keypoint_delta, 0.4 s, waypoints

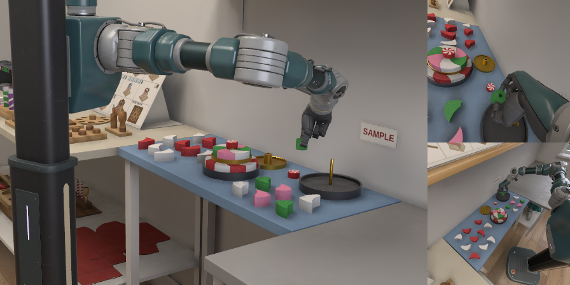R 246 396 1564, -20 98 4, 15 -1 99, 15, tips 17 26 107, 17 67 108, 6 45 64, -10 43 57, -22 41 51. Base. Camera 1307, 1 24 97, 100 -3 0

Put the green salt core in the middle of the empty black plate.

R572503464504499515501500485t500508497i502490496m500500499r500500499l500501500 B500500500
